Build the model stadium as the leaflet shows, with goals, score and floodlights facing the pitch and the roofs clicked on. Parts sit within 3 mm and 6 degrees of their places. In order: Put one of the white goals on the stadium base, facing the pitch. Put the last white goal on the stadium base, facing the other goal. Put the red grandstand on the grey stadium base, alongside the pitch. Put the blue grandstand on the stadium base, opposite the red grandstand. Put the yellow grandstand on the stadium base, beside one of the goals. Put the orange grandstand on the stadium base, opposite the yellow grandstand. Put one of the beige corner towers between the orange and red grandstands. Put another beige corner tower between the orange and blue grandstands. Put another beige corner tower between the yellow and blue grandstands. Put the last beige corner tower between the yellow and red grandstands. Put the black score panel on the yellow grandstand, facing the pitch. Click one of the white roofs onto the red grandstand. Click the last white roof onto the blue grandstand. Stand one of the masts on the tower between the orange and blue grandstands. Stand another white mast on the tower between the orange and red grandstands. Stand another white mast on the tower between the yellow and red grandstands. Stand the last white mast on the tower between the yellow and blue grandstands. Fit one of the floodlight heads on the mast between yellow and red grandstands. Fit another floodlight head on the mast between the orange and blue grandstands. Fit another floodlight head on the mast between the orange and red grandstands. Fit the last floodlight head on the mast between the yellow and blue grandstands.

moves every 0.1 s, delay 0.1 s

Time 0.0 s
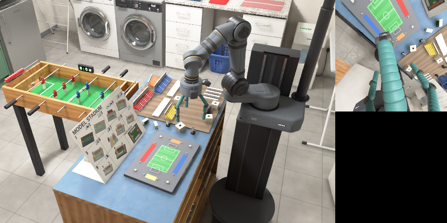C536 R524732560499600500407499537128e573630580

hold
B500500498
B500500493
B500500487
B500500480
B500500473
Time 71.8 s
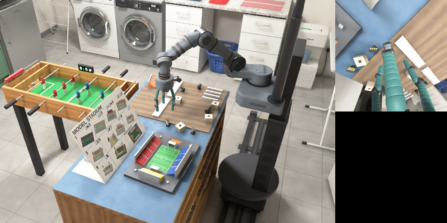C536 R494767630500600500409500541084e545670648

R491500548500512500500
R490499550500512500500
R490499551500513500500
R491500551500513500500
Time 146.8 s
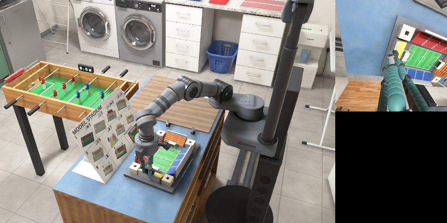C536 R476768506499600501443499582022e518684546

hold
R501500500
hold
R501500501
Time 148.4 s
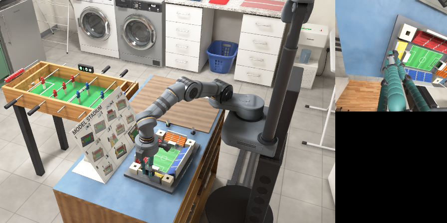C536 R476770506499600501443499582022e518685546

R500501500500500500514
R500501500500500500511
hold
hold
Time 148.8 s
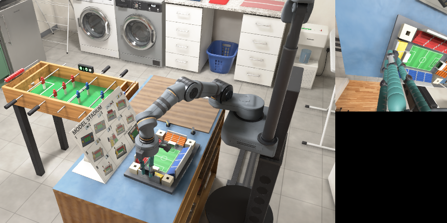C536 R476770506499600501443499582031e518685546

hold
hold
R500493500
R500485500
R500475502
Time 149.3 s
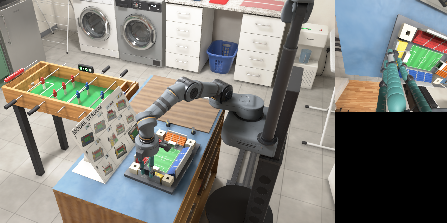C536 R476769506499600501443499582033e518684546

R501469505500501500503
R503473516500502500500
R504481530500503500505
R504490544500504500500
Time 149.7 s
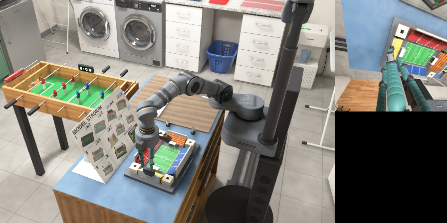C536 R476758509499600501444499583036e520677549

R505498552500504499504
R506503556500505499500
R506504556500505499505
R506504556501505499500
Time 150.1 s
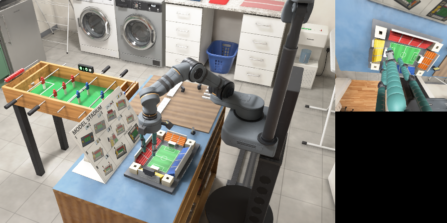C536 R479756530498600500449499586042e525670566

R506505556501505499504e512494538
R506506556500505499500
R506506556500506499504
R506506555500505499500
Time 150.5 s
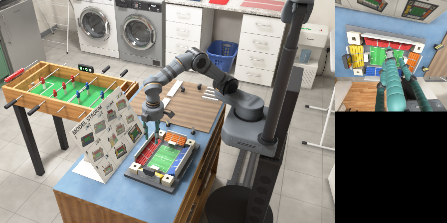C536 R481758551499600501455499589050e530666583

R506507555500505499505
R506507556500505500500
R506507557501505500504
R506507556501505499500
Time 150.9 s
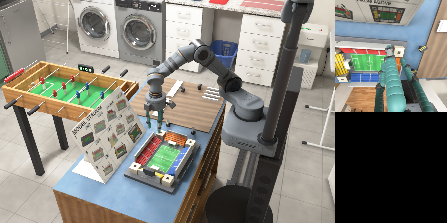C536 R484761575500600500462500593057e535664597

R505508555500506499504
R505509555500506500500
R506509556500505500504
R506509555500505500500
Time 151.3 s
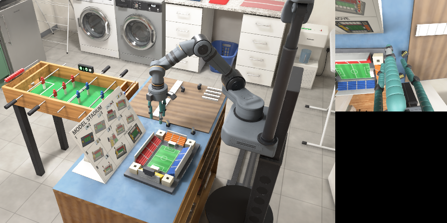C536 R487765603500600500470500596064e538663610

R505509555501505500505
R505509555501505500500e505510529
R505510556500505500504e504512531
R506511555500505500500e501510529
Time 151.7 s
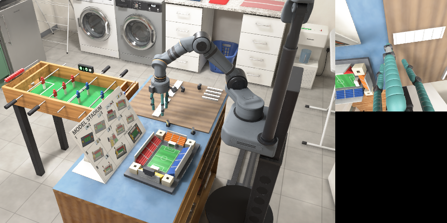C536 R489769626500600500477500597072e540666622

R505512553500505500503
R504514544501504500500
R503514534501503501500
R502512520501502501500
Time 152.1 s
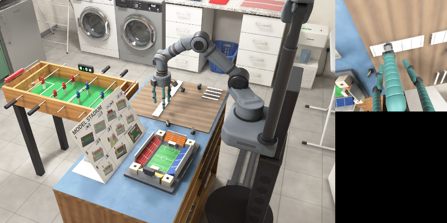C536 R492774649501600499484501599078e540670635

R501508509
R500504502
hold
hold
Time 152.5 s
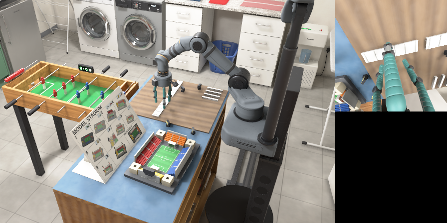C536 R492778654500600500486500599078e540673638

R500500500
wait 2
R500503500
R500507500
R500513500
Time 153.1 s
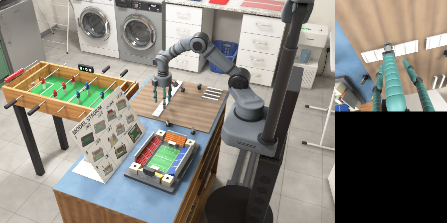C536 R492778654500600500486500599078e540673638

R499515500499500500500
R499513500
R500509500
hold
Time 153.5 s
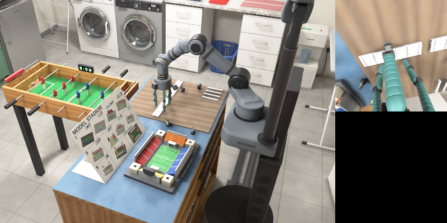C536 R492784654500600499486501599078e538676639

hold
hold
R500500500500500500476
hold
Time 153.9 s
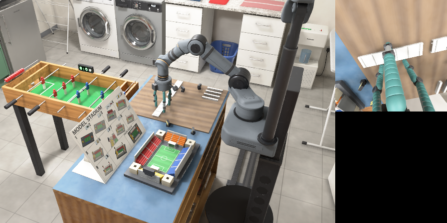C536 R492785654500600499486501599078e537677639

hold
hold
hold
hold
